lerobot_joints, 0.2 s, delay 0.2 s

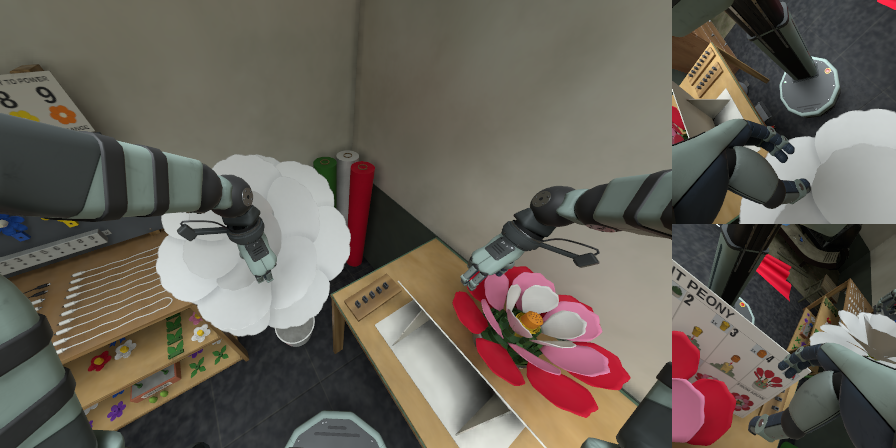R joints 153 17 -20 104 -21 -58 -117, 418 -325 378, 9 -23 -97, -30 92 -25, 59, tips 13 3 104, 20 75 105, 5 75 105, -9 34 55. L joints 161 0 3 117 -7 -47 -129, 420 194 398, 39 32 -86, 62 60 51, 31, tips 13 -18 104, 20 -61 106, 5 -61 105, -8 -34 55. Torso joints 840. Base. Camera 135 2 826, 71 2 -71, 3 -100 0
{"right_j1.pos": 153.0, "right_j2.pos": 17.4, "right_j3.pos": -20.1, "right_j4.pos": 104.3, "right_j5.pos": -21.3, "right_j6.pos": -57.6, "right_j7.pos": -117.1, "right_grip.pos": 73, "right_thumb_x.pos": 12.9, "right_thumb_y.pos": 3.4, "right_thumb_z.pos": 104.4, "right_index_x.pos": 19.9, "right_index_y.pos": 75.0, "right_index_z.pos": 105.0, "right_middle_x.pos": 5.2, "right_middle_y.pos": 75.2, "right_middle_z.pos": 105.4, "right_ring_x.pos": -8.6, "right_ring_y.pos": 33.9, "right_ring_z.pos": 55.2, "left_j1.pos": 161.0, "left_j2.pos": -0.1, "left_j3.pos": 3.4, "left_j4.pos": 117.2, "left_j5.pos": -7.2, "left_j6.pos": -46.5, "left_j7.pos": -129.1, "left_grip.pos": 38, "left_thumb_x.pos": 12.7, "left_thumb_y.pos": -17.7, "left_thumb_z.pos": 104.5, "left_index_x.pos": 19.8, "left_index_y.pos": -61.3, "left_index_z.pos": 105.5, "left_middle_x.pos": 5.4, "left_middle_y.pos": -60.8, "left_middle_z.pos": 105.4, "left_ring_x.pos": -8.4, "left_ring_y.pos": -33.9, "left_ring_z.pos": 55.3, "t1.pos": 839.6, "forward.pos": 0.0, "left.pos": 0.0, "turn_left.pos": 0.0}

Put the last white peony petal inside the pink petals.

{"right_j1.pos": 154.6, "right_j2.pos": 17.3, "right_j3.pos": -20.1, "right_j4.pos": 103.8, "right_j5.pos": -21.4, "right_j6.pos": -59.7, "right_j7.pos": -116.1, "right_grip.pos": 74, "right_thumb_x.pos": 13.1, "right_thumb_y.pos": 3.3, "right_thumb_z.pos": 104.4, "right_index_x.pos": 19.9, "right_index_y.pos": 75.2, "right_index_z.pos": 105.0, "right_middle_x.pos": 5.2, "right_middle_y.pos": 75.3, "right_middle_z.pos": 105.4, "right_ring_x.pos": -8.6, "right_ring_y.pos": 34.1, "right_ring_z.pos": 55.0, "left_j1.pos": 161.0, "left_j2.pos": -0.1, "left_j3.pos": 3.3, "left_j4.pos": 117.2, "left_j5.pos": -7.2, "left_j6.pos": -46.5, "left_j7.pos": -129.1, "left_grip.pos": 39, "left_thumb_x.pos": 12.6, "left_thumb_y.pos": -17.9, "left_thumb_z.pos": 104.5, "left_index_x.pos": 19.8, "left_index_y.pos": -61.3, "left_index_z.pos": 105.5, "left_middle_x.pos": 5.3, "left_middle_y.pos": -60.8, "left_middle_z.pos": 105.6, "left_ring_x.pos": -8.5, "left_ring_y.pos": -33.9, "left_ring_z.pos": 55.0, "t1.pos": 839.6, "forward.pos": 0.0, "left.pos": 0.1, "turn_left.pos": 0.0}
